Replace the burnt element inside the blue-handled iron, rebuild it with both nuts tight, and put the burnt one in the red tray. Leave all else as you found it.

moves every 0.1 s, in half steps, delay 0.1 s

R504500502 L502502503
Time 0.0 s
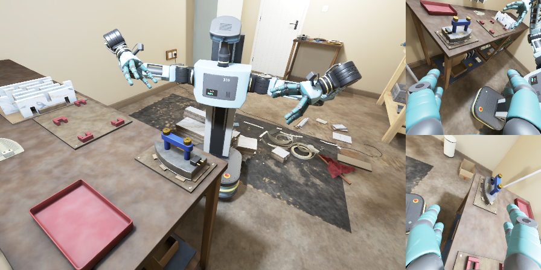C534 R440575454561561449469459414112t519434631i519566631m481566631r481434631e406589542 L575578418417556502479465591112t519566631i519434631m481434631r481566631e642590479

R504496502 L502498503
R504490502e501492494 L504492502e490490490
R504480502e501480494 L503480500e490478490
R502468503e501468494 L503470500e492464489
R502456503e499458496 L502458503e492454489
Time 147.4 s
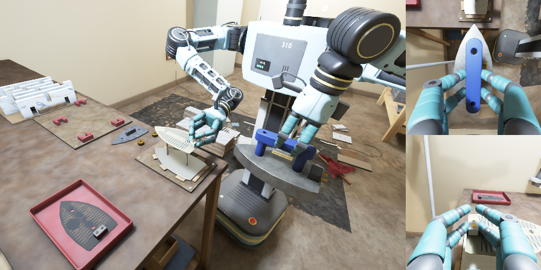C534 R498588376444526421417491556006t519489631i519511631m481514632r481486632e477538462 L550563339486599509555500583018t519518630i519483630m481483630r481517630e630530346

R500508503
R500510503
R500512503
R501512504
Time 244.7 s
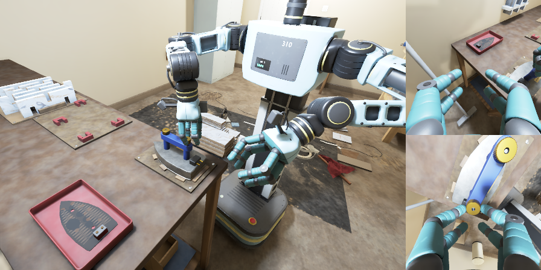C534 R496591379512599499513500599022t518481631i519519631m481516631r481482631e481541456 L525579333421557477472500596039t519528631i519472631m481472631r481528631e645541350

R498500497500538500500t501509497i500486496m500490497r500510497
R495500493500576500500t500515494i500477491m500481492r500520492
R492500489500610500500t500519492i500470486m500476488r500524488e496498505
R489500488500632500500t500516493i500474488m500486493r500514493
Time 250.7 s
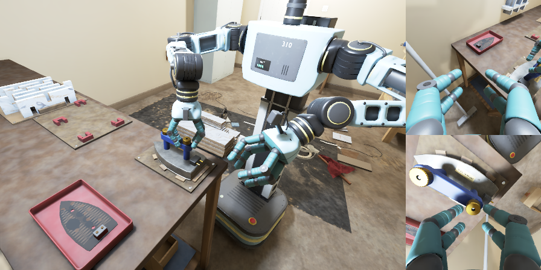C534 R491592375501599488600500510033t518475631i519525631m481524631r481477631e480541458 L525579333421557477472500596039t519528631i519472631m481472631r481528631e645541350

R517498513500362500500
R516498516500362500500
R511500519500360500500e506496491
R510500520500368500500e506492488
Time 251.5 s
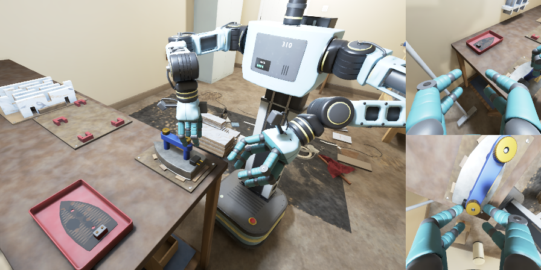C534 R495592379512599498514500599033t518475631i519525631m481524631r481477631e481540457 L525579333421557477472500596039t519528631i519472631m481472631r481528631e645542350

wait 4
R499498506
hold
hold
hold
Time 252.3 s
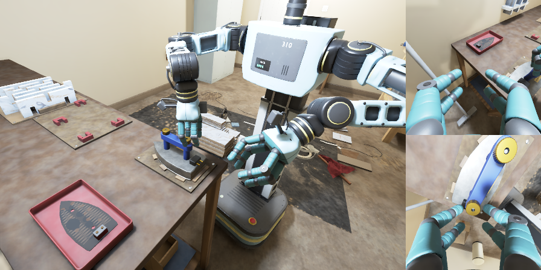C534 R495592379512599498513500599033t518475631i519525631m481524631r481477631e481540457 L525579333421557477472500596039t519528631i519472631m481472631r481528631e645542350

R501500502t500505500i500494499m500496500r500505500
hold
R501500502500504500500t500505500i500494500m500496500
R500498500500510500500t500504500i500496500m500496500r500503500
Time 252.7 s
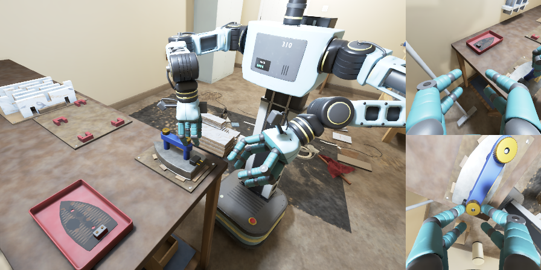C534 R495592379512599498513500599024t518480631i519520631m481521631r481480631e481541457 L525579333421557477472500596039t519528631i519472631m481472631r481528631e645542350

R498498497499538498500t500511496i500484494m500484494r500516494
R497498492499570498500t500525487i500463478m500463479r500537478
R493498490500602500500t500534478i500452461m500456464r500544463
R492498489500622500500t500528484i500456469m500471479r500528478
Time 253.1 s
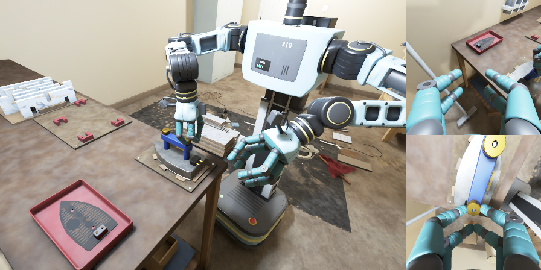C534 R495592378512599496532500595019t518483630i519518631m481506626r481495626e481541457 L525579333421557477472500596039t519528631i519472631m481472631r481528631e645542350

R487498489500634500500t500524488i500461475m500477484r500523484e496494505
R485498493498638501500t501522490i500463478m500479487r500520487e497494502
R482498496498638501500t501520490i500465479m500481488r500519488e498496501
R482498498500638500500t500519491i500466481m500482489r500518489e502502499
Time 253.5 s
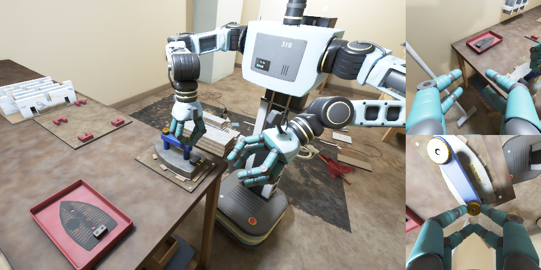C534 R493592376506599490588500547018t518484630i519518631m481505626r481496625e480541458 L525579333421557477472500596039t519528631i519472631m481472631r481528631e645542350

R481498504500640500500t500518492i500468483m500484491r500516491e502498496
R480498507500640500500i500469483m500485491r500515491
R483498510500638500500t500518492
R485498513500638500500t500517493i500470485m500486492r500515492
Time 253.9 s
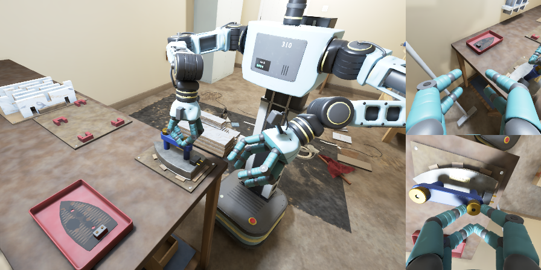C534 R489592376495599489591500457019t519483630i519518631m481506626r481495626e480541458 L525579333421558477472500596039t519528631i519472631m481472631r481528631e645542350

R487498517500638500500i500470484r500514492
R491498519501640502500e511500487
R495498521501640502500i500471485e511500487
R498498521500638500500e509498489
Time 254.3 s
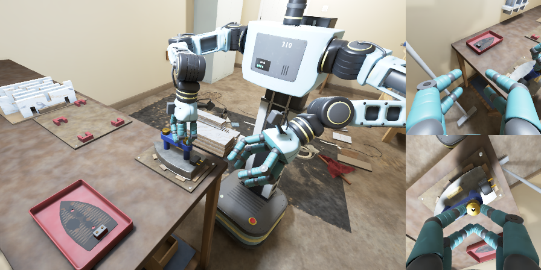C534 R487592378489599495540500408019t519483630i519518630m481506626r481495626e481542456 L525579333421557477472500596039t519528631i519472631m481472631r481528631e645542350

R501498522500638500500
R505498521500638500500
R510498520500640500500
R513498518500640500500t500517493i500472486m500487493r500513493
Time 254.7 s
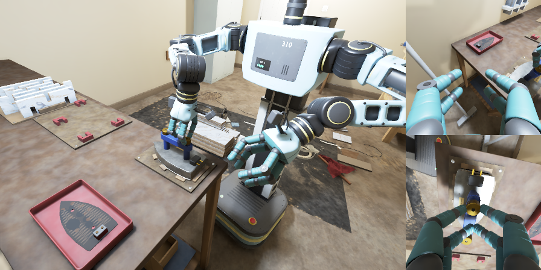C534 R487592382490599506451500413019t519482630i519518630m481506626r481495626e482542455 L525579333421557477472500596039t519528631i519472631m481472631r481528631e645541350

R515498514500640500500
R518498512500638500500e507510493
R519498506500638500500
R520498503500638500500
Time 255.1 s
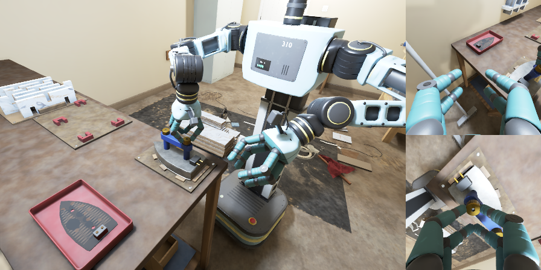C534 R490592384497599512403500477019t519482630i519517630m481506626r481495626e484545454 L525579333421557477472500596039t519528631i519472631m481472631r481528631e645541350

R519498499500640500500
R518498497500640500500
R517498493500640500500e501514504
R513498491500630500500
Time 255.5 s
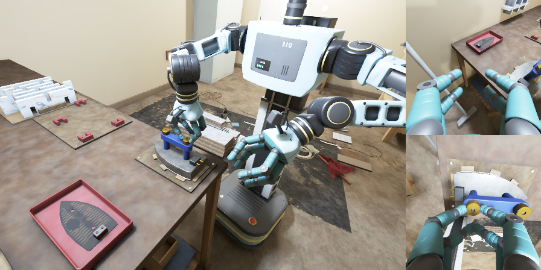C534 R494592383507599510418500557019t519482630i519517630m481506626r481495626e484548454 L525579333421557477472500596039t519528631i519472631m481472631r481528631e645542350

R510498493500592500500
R503498498500548500500
hold
hold
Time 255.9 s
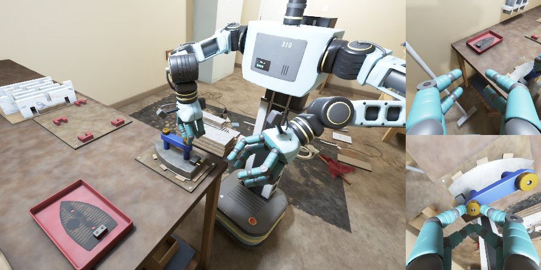C534 R495592382511599506456500590019t519482630i519517630m481506626r481495626e484550454 L525579333421557477472500596039t519528631i519472631m481472631r481528631e645542350

hold
R501498504500494500500t500512495i500479490m500491495r500510495
R499498506500484500500t500504499i500493498m500497499r500503499
R496498508500458500500t500499500i500501500m500501500r500499500
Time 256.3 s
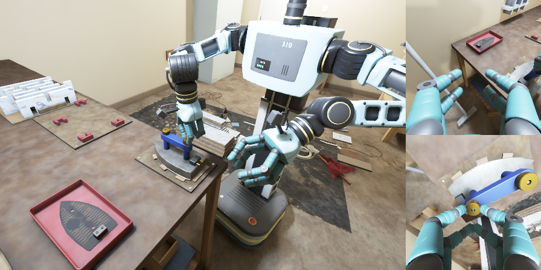C534 R495592382511599506454500589019t519482630i519518630m481506626r481495626e484550454 L525579333421557477472500596039t519528631i519472631m481472631r481528631e645542350

R494498512498432501500t500497500i500503500m500503500r500497500
R490498514498402501500t500496500i500504500m500504500r500496500
R488498514500380500500
R484500512500368500500t500498500e500478493
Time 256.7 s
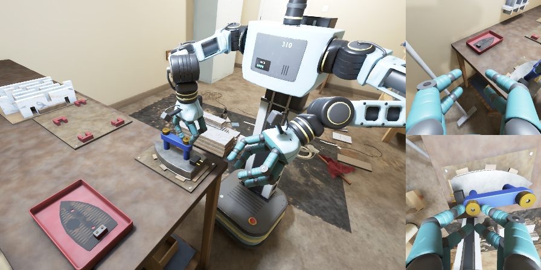C534 R494592383508599509428500569026t519479630i519521631m481509626r481492626e484549454 L525579333421557477472500596039t519528631i519472631m481472631r481528631e645542350

R481500508500362500500m500508502r500491502
R481498504500362500500i500501500m500510503r500489503
R481498501500362500500i500501500m500510503r500489503
R482498496500362500500t500499501m500507503r500492503
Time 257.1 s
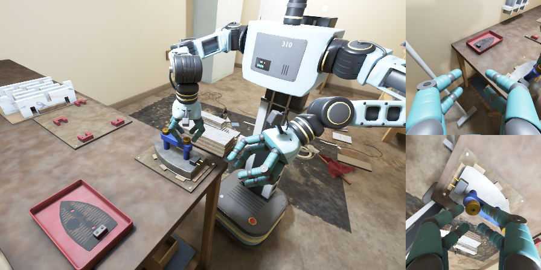C534 R490592384498599512401500486030t519477630i519523631m481517629r481483629e484545454 L525579333421557477472500596039t519528631i519472631m481472631r481528631e645541350

R483500493500362500500i500501500m500505502r500495502e494482502
R486498490502360499500r500497501
R489498488500360500500
R492498486500362500500
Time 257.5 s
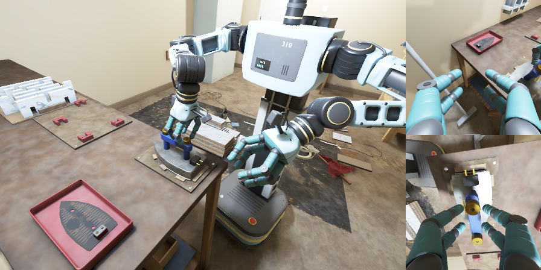C534 R488592383490599508435500424032t519476631i519524631m481523631r481477631e483543454 L525579333421557477472500596039t519528631i519472631m481472631r481528631e645542350

R496498483500362500500
R500498483500362500500
R506500484500362500500e493492507
R510500486500362500500e493492507
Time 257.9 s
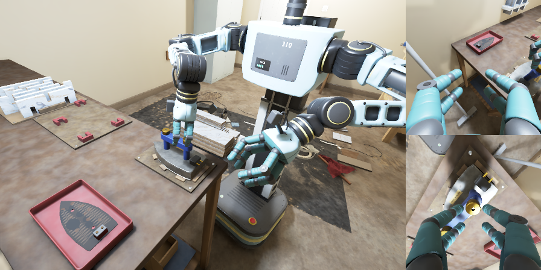C534 R487592379488599499512500401032t519476631i519524631m481523631r481477631e481542456 L525579333421557477472500596039t519528631i519472631m481472631r481528631e645542350

R511498487500362500500e493490507
R513498491499362498500
R517498493500362500500
R518498497500362500500
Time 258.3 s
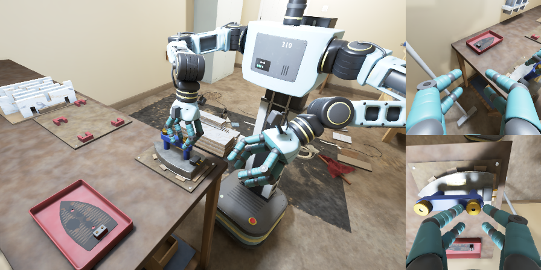C534 R489592376494599489587500450032t519476631i519524631m481524631r481477631e480540457 L525579333421558477472500596039t519528631i519472631m481472631r481528631e645542350

R520498500500362500500
R519500506500362500500
R519500509500362500500e502496496
R517500513500360500500
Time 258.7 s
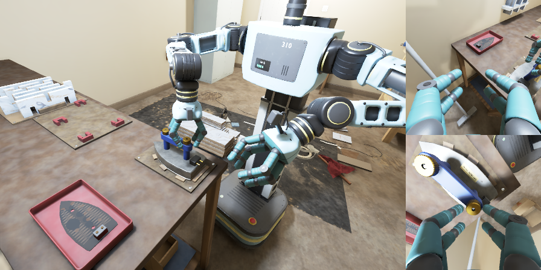C534 R492592376504599489595500530032t519476631i519524631m481524631r481477631e480541458 L525579333421557477472500596039t519528631i519472631m481472631r481528631e645542350

R516498516500360500500
R513498518499362498500
R508498519499370498500
R505498514500408500500
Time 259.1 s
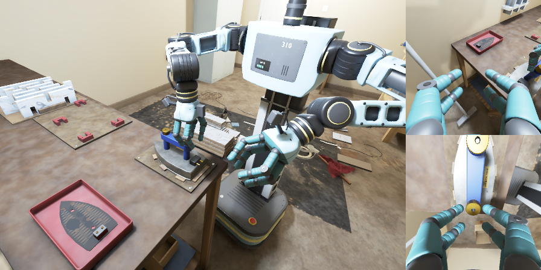C534 R495592378510599494551500586032t519476631i519524631m481524631r481477631e480541457 L525579333421557477472500596039t519528631i519472631m481472631r481528631e645542350

R504498509500450500500
hold
hold
hold
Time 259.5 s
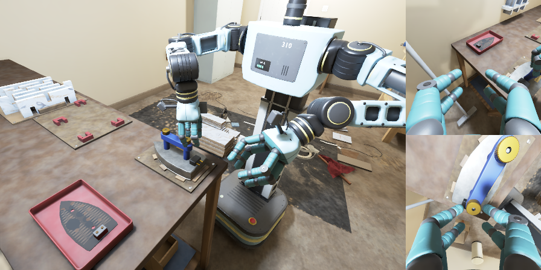C534 R496592379512599499512500599032t519476631i519524631m481524631r481477631e481541456 L525579333421557477472500596039t519528631i519472631m481472631r481528631e645542350

R498500504500502500500t500506500i500496500m500495500r500504500
R498500504500504500500
R500500503500506500500t500506500i500496500m500495500r500504500
R501498502498512501500t500501500i500496500m500497500r500504500
R499498498498538501500t500511496i500485495m500485495r500515495
